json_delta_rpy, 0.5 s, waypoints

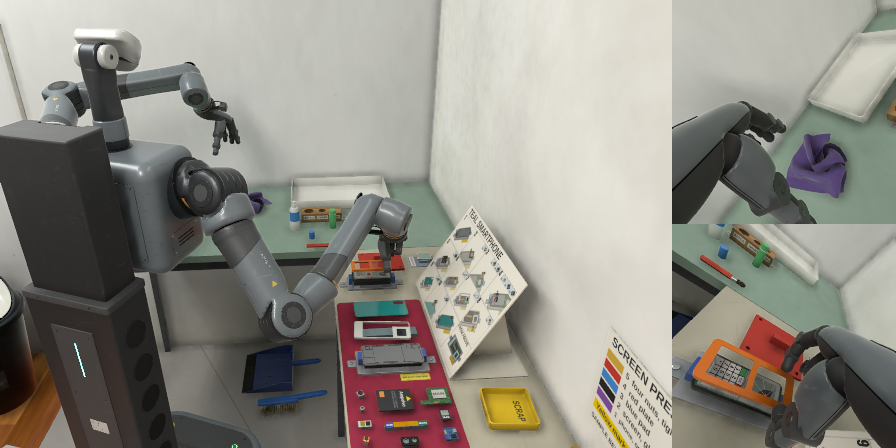R 390 -502 59, 0 0 -100, 98 22 0, 23, tips 16 19 109, 26 72 110, 6 45 65, -13 42 58. L 601 78 268, 0 0 -100, -100 0 0, 96, tips 17 13 122, 29 -106 123, 6 -107 125, -18 -107 121. Base. Camera -794 -786 792, 84 30 -45, 33 -94 -2

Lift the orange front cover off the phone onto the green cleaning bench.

{"right": {"position": {"x": 45.2, "y": 12.5, "z": 0.5}, "rotation": {"roll": -0.4, "pitch": 0.2, "yaw": 0.0}, "grip": 0.09, "thumb": {"thumb_x": 3.3, "thumb_y": 21.9, "thumb_z": -8.0}, "index": {"index_x": -2.0, "index_y": -20.1, "index_z": -10.0}, "middle": {"middle_x": 0.0, "middle_y": 0.5, "middle_z": -0.4}, "ring": {"ring_x": 0.0, "ring_y": 0.0, "ring_z": 0.1}}, "left": {"position": {"x": 0.1, "y": 0.1, "z": 0.0}}}
